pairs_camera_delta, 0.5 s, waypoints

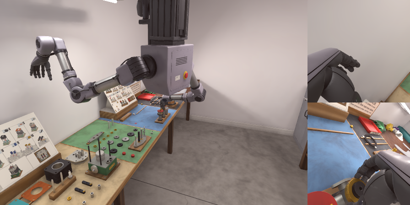R 90 58 1839, 0 94 35, -22 -34 92, 47, tips 15 15 124, 23 77 126, 5 77 126, -11 41 62, -27 38 56. L -646 -152 1122, 0 94 35, 80 21 -56, 96, tips 15 12 123, 26 -105 124, 5 -106 125, -16 -106 122, -40 -102 103. Base. Camera 1618, 0 -94 -35

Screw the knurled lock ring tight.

R: position x=+0 y=+0 z=+0 rotation rx=-0.1 ry=-48.7 rz=-17.7 grip=-1 thumb thumb_x=+0 thumb_y=+1 thumb_z=+0 index index_x=+0 index_y=-1 index_z=+0 middle middle_x=+0 middle_y=-1 middle_z=+0 ring ring_x=+0 ring_y=+0 ring_z=+0 little little_x=+0 little_y=+0 little_z=+0 | L: position x=+0 y=+0 z=+0 rotation rx=+0.0 ry=+0.0 rz=+0.1 | base forward=+0 left=+0 turn_left=+0.0
